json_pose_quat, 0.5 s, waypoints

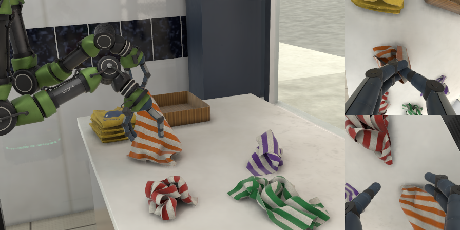R 439 -205 166, 18 3 -98, -80 59 -13, 80, tips 0 -49 146, 12 48 147, -12 48 147. L 498 71 250, 23 0 -97, 97 8 23, 0, tips 0 3 144, 12 1 146, -12 -3 148. Base. Camera 143 -1486 644, 28 91 -30, 95 -30 -5
{"right": {"position": [0.439, -0.205, 0.166], "rotation": [0.088, -0.452, 0.887, -0.026], "gripper": 0.080, "thumb": [0.000, -0.049, 0.146], "index": [0.012, 0.048, 0.147], "middle": [-0.012, 0.048, 0.147]}, "left": {"position": [0.498, 0.071, 0.250], "rotation": [0.082, 0.674, 0.730, 0.079], "gripper": 0.000, "thumb": [0.000, 0.003, 0.144], "index": [0.012, 0.001, 0.146], "middle": [-0.012, -0.003, 0.148]}, "base": [0.000, 0.000, 0.000]}

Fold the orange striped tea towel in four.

{"right": {"position": [0.424, -0.156, 0.156], "rotation": [0.185, -0.341, 0.920, -0.060]}, "left": {"position": [0.514, 0.056, 0.318], "rotation": [0.113, 0.670, 0.726, 0.108], "thumb": [0.000, -0.019, 0.130], "index": [0.012, 0.018, 0.136], "middle": [-0.012, 0.019, 0.136]}}
